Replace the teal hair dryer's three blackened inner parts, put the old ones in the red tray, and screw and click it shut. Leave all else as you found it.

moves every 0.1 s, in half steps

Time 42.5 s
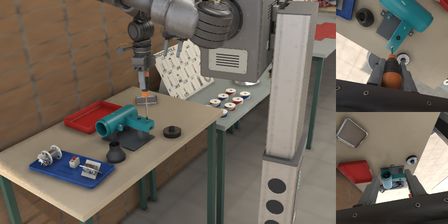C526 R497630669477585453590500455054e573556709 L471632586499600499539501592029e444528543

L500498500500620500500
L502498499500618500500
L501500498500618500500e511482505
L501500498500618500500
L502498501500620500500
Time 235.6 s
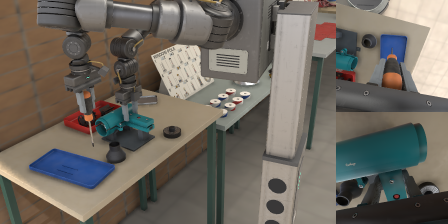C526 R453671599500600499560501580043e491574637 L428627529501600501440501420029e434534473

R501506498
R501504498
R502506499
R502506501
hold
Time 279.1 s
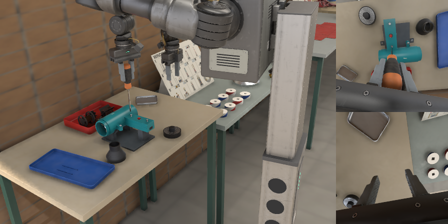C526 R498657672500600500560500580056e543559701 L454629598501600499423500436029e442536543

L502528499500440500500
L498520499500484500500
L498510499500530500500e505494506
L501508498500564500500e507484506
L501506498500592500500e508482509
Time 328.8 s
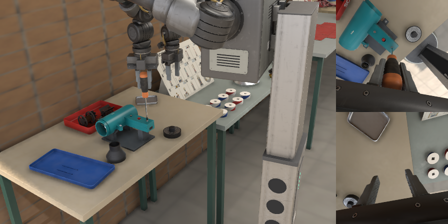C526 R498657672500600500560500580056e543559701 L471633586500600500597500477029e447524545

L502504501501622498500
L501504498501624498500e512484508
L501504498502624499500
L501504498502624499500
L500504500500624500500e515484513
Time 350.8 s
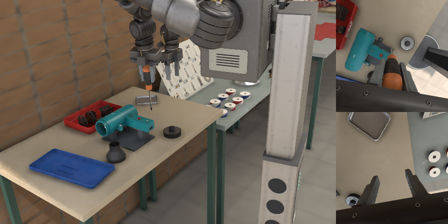C526 R497656671501600497562502578056e543558701 L475629595502598519596503471029e445523541

R488466469479524494500 L521520542525408480500
R485450454469534491500 L519518541526408476500
R476436439460546486500e500482500 L519520541527408473500e489552503
R470426431454552480500 L517520541526410468500
R467420428451552475500 L517520542527412464500
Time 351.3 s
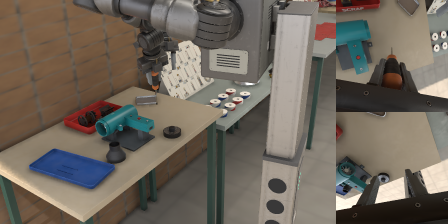C526 R492642658505594467585513550056e543555702 L480634605500591541587480545029e441538541

R469422430452550473500 L517518542526416460500
R472432431456546472500 L519518541528418456500
R478446435460538474500 L518518539528422454500e492574493
R485472439471526479500 L515516534526432455500
R489498447481518486500 L512512529522442461500
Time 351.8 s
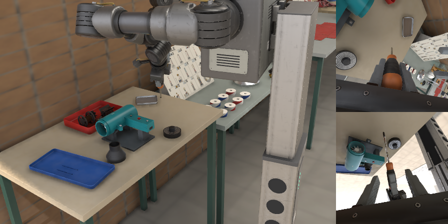C526 R485627639505573432600501509056e542559701 L484639617497578562515439578029e438557539

R495516455490510493500 L508508521517458472500
R500526465 L507504512511474483500
R503522476 L503502505
R503514484 L502500501501498498500
R502508492
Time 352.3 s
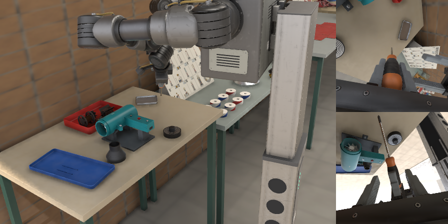C526 R485632632505571430600500507056e540565700 L485640620495574567495433574029e439566538

L500500500500500500500
L500500500
hold
R501500498
R501510490
R500522479
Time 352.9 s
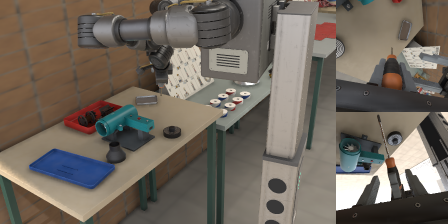C526 R485633631505571430600500507056e540566699 L485640620495574567495433574029e439566538

R500538465499498502500
R501548454
R502546457
R501534467
R503522476e490510493
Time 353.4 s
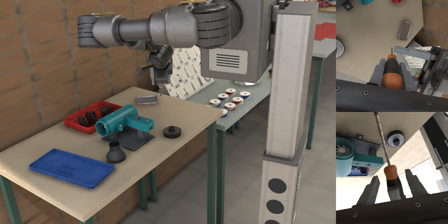C526 R485644621505571430600501508056e536574696 L485640620495574567495433574029e439566538

R502512486
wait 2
R500500500
hold
R501500498500500500460
R501500498500500500460
R500500500500500500460
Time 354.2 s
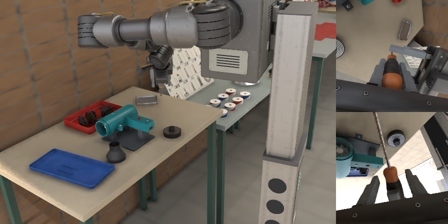C526 R485645619505571430600501507052e535575695 L485640620495574567495433574029e439566538

R500500500500500500460
R502500501500500500463
hold
hold
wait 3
L501500498500500500527
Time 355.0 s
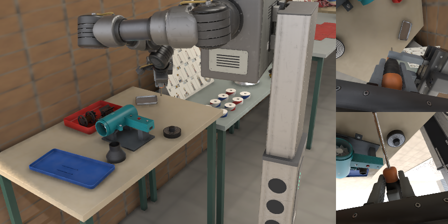C526 R485645619505571430600501507028e536575695 L485640620495574567495433574029e439566539

hold
hold
hold
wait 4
L502492494500500500508
L502484486
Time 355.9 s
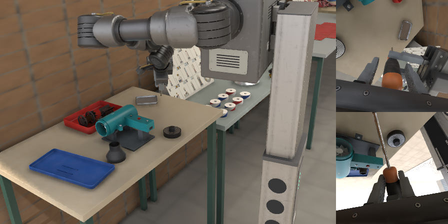C526 R485645620505571430600501507028e536575696 L485640619495575566495433574056e438565538

L501472475
L502460465
L499456454499500498500e488448478
L494460444498498493500e480452461
R505506504503496503500 L480480440498498487500e472480425
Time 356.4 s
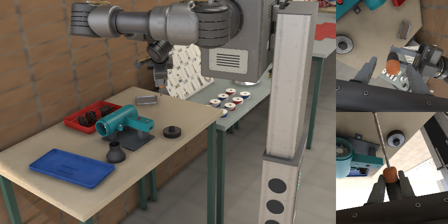C526 R485645620505571430600501507028e536575695 L485630609496575566493434575064e435555533

R514518508510490507500 L466500438496500480500e468510390
R526534516521480514500 L452522436493500473500
R538550526531472522500 L442540435491498468500
R552566536540462526500 L436548435489498466500
R564578546548454529500 L438548436489498467500
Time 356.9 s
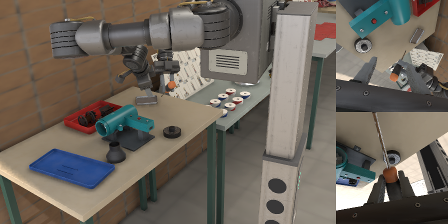C526 R494656625506585448595512530028e536574696 L472637592514578561476443579064e429562500

R569582550550448527500 L438548436487498467500e506518416
R567578549552446522500 L438548436485498466500e507508435
R556568544547452516500 L438548436484498468500e507510456
R546558536538460511500 L438548436484496468500e505508470
R532540524527470508500 L436548435482496468500e505510485
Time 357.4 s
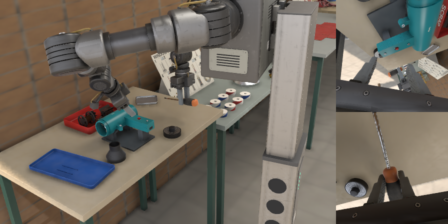C526 R510676637502600491569505572028e532579692 L455650574537578551460464584064e431566483

R522524517519480506500 L436546433482498470500e499512504
R510510507 L440544436481500472500
L439546438479500471500
R500500500500500500500 L446540444480498475500
L455532453483498480500
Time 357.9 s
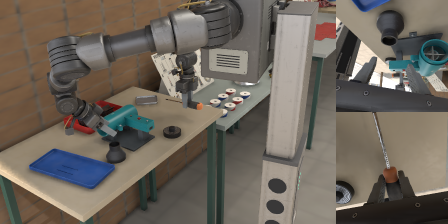C526 R513679639500600500562500579028e530581691 L438662557557573538453491588064e430570489

L468524468489500486500
L481514480494500492500
L493506489495500496500
hold
hold
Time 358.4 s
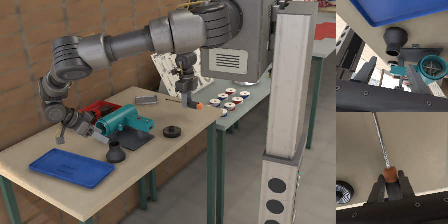C526 R513679639500600500562500579028e530581690 L433666552562571534452500588064e430572496

R499508502
R499520502
R502536501
R502546501500498500500
R502542501
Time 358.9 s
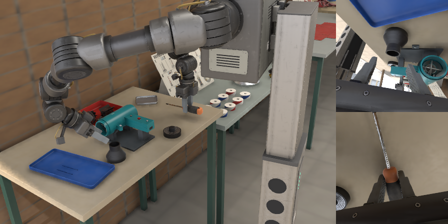C526 R513685639500600500562500579028e532586689 L433666552562571534452500588064e430572496

R500532500500500500500
R498520499
R500510500
hold
hold
R501500498500500500516
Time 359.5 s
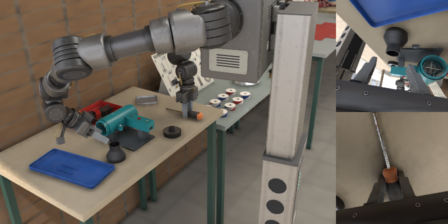C526 R513692640500600500561500579028e532589688 L433666552562571534452500588064e430572496

hold
hold
R500500500
hold
hold
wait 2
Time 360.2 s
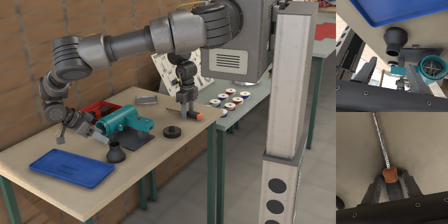C526 R513692640500600500561500579044e532589688 L433666552562571534452500588064e430572496

R500492500500500500506 L500500500
R500482500
R499472496499502498500
R495462490495504496500e488470505
R483456474486508492500
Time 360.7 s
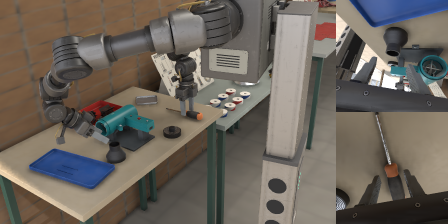C526 R512686639501600498563501578050e531585689 L433666552562571534452500588064e430572496

R472458460478514483500
R459464440468520476500
R449468425459526469500
R443472418454528464500
R441472416455528462500
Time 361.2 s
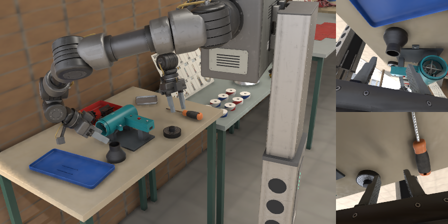C526 R501676622521591465578506563050e524583685 L433666552562571534452500588064e430572496

R449474425460524465500
R457476435467520469500
R469484455475514478500
R483490472486508485500
R493494488493504494500
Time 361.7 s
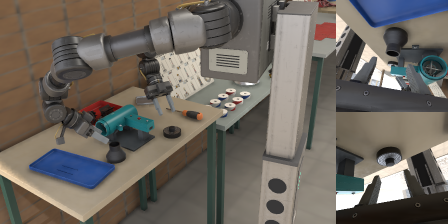C526 R491671608533572439587501549050e515589674 L433666552562571534452500588064e430572496

hold
hold
R500500500500500500500
hold
R500502500 L502502501
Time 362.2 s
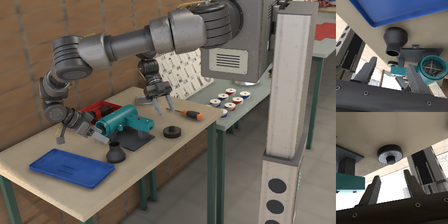C526 R490671607534571438588500548050e515589674 L433666552562571534452500588064e430572496

R503514497 L505512504
R508526488 L512524508
R515542477 L525542514
R518552468 L534554518
R519550464 L536548519
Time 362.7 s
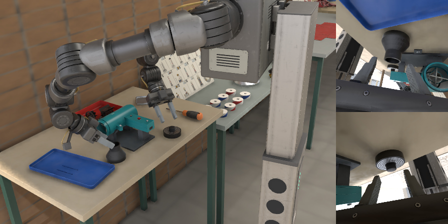C526 R492678603534570438588500548050e515595670 L437673554562571533452501588064e432579498

R517536470 L530536517
R512522481 L522522511
R507512490 L511512505
L503504503
hold
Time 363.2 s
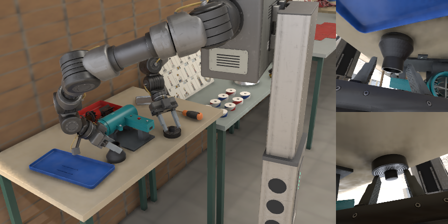C526 R495685597534571438588500548050e516600667 L442680558562571534452500588064e433583500

R500500500 L500500500
hold
R500500500500500500460 L500500500500500500460
R500500500500500500460 L500498500500500500460
R500500500500500500460 L500500500500500500460
R500500500500500500460 L500500500500500500460
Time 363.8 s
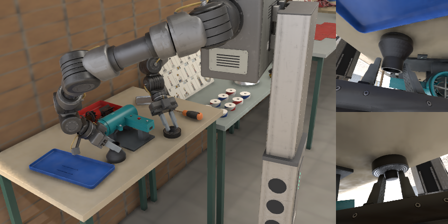C526 R495685597534571438588500548025e516600667 L442680558562571534452500588041e433583500

R500500500500500500471 L500500500500500500460
L500500500500500500490
L500500500500500500490
L502500501500500500490
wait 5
R500492500 L500492500502502501500
R497484503499496504500e497484510 L498482499504504501500
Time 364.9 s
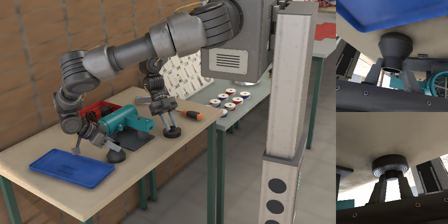C526 R495685597534571438588500548024e516600667 L443679558562571534452500588040e433583499

R491478508497490516500e499474518 L493470502510510507500
R483474514493482529500 L489460503521520514500
R472472523489474545500 L481450507535534523500
R463472533487466559500 L476446510546546528500
R458474538486460567500 L472448510552554534500
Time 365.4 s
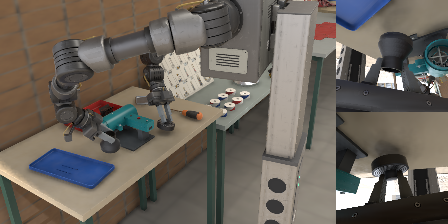C526 R489678602522576438572530563024e518592675 L438668559559572537477471593040e431573495

R456476537487456571500 L469454512558558538500
R455478539491454572500 L467466511557558540500
R455478539497454574500 L467476511556558542500e498484493
R455476539501454575500 L467482511555560546500e500492492
R455476539505454575500 L470488510553558545500e497496497
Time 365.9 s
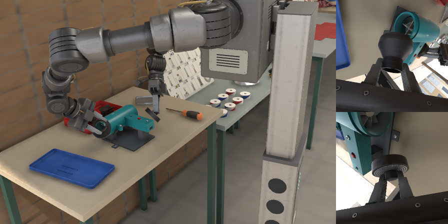C526 R477672613496578438506562578024e525583685 L430660562554572544542432560040e430566494

R453476540509454574500 L469490512553560547500e501496498
R455478539514454573500 L469492512553560547500
R455476541518454572500 L467494513552560549500e499502504
R457476539521456571500 L467500511550558550500e502506501
R461476534521460563500 L468508509547558552500e501514504
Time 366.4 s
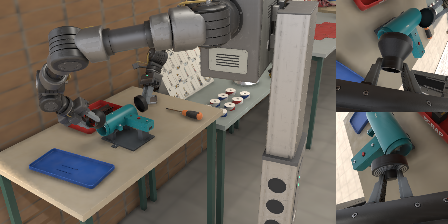C526 R465665624469575442438531572024e531577692 L421658566548572551586449491040e430566494

R467482528520468552500 L468512509545558551500e504516507
R475486522516476538500 L472516510540552547500e503518509
R485492514510486524500 L477516508534542539500e502518507
R494498507505494512500 L486510506525530528500
R500504500501498504500 L491506503516520517500
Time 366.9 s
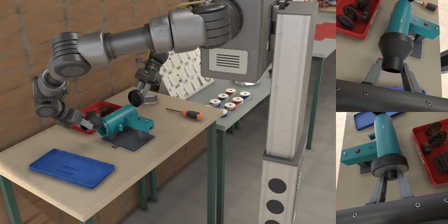C526 R459662629458571444420500560024e533576694 L414662568543571556582495444040e430570496

L496506501508510509500
L500506500
L500504500
hold
R500500500
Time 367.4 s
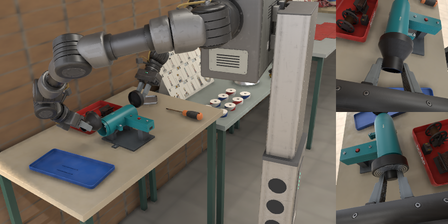C526 R459663629457571443420500560024e534577694 L414663568543571557580500440040e430571497

hold
R500502500 L502500501
R501508498 L502508501
R499520498 L502520501
R499536496 L504538501
R497548495501500498500 L507548504
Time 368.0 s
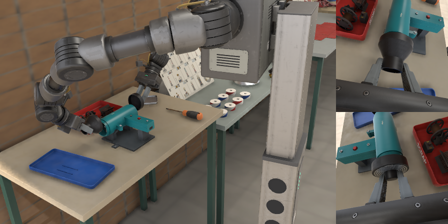C526 R459667628458571443420500560024e533580692 L414667568543571557580500440040e431575499

R494544492 L510544509500498500500
R491532487 L509532511
R491516483 L514518515
R487504480 L515506519
R485500479 L515500519
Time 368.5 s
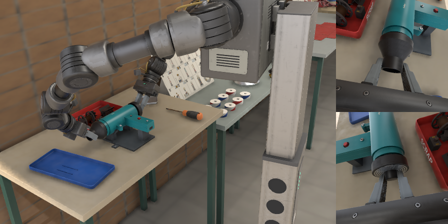C526 R456675624458571443420501560024e529585688 L417675572542571557581500441040e433581502

R485500481 L515500519
R487498481 L513500519
R487498481e481496486 L513500519
R485500481 L517498522
R481500473 L521500527
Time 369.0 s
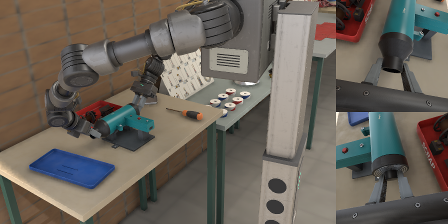C526 R454675622459572444420501560024e525585685 L419675575542571556581499441040e433580503

R477500470 L522500532
R477500470 L524500532505502497500
R477500470 L526500533
hold
R477500470496500505500
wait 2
R482500476497500503500 L521500527505502497500
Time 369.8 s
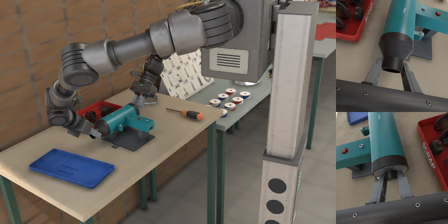C526 R454675621459573445420501560024e525584685 L419675575541572555581499441040e432580504

R487500481 L515500519
R493500489498500501500 L509500511502500499500
R499500498 L504498501500500500500
R501500502500500500500 L501498498
R503500503502500501500 L497500495
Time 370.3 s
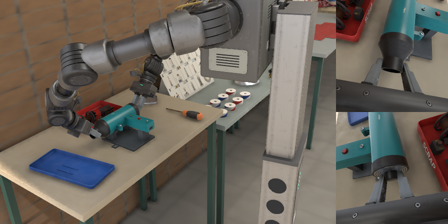C526 R454675621460573445420502560024e525584685 L419675575541572555581499441040e432579504

hold
hold
R501500502 L499498498
R500500500 L501498498
hold
hold
R500500500500500500526 L501500498500500500524
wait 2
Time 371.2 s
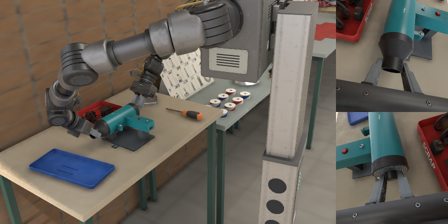C526 R454675621460573445420501560030e525584685 L419675575541572555581499441042e432580504

R500500500
hold
hold
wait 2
R503494503 L497494497
R508488509 L494486492
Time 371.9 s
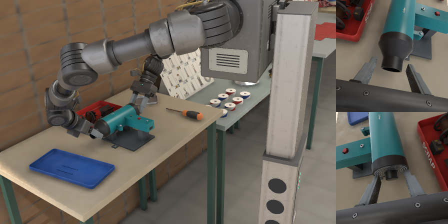C526 R454674621460573445420501560050e525584685 L419675574541572555581499441064e432579503

R513478519 L488476484
R518468524 L482468476
R521454529 L478456468
R524444530 L477446466
R524438532 L477438466
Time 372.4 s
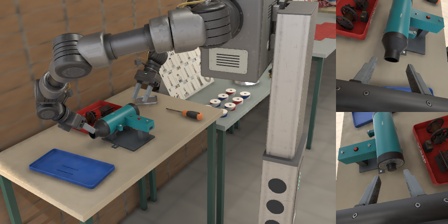C526 R460663629460573445420501560050e531576693 L414663567541572555581499441064e430571497

R522436532 L478436468
R520442525 L483442474e499466468
R515450519 L485450479
R511466514 L491464487
R505478510 L494478492
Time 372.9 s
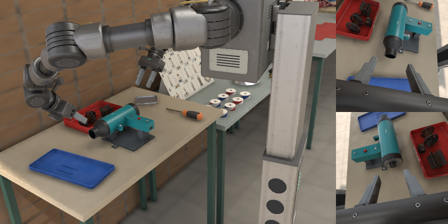C526 R464650635460573445420501560050e539566699 L410650561541572556581500441064e429561490

R503490505 L497490497
hold
hold
hold
hold
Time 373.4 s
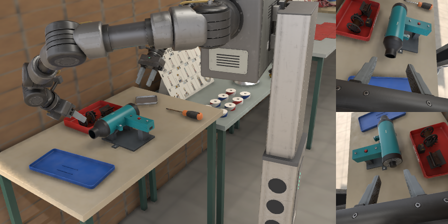C526 R464649635460573445420501560050e540565699 L409649561541572555581499441064e429561490

hold
hold
hold
hold
hold
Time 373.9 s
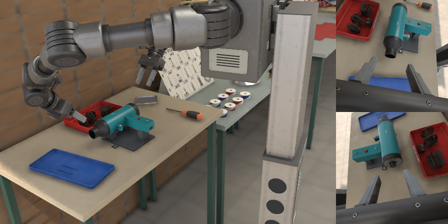C526 R464649635460573445420501560050e540565699 L409649561541572555581499441064e429561490

done
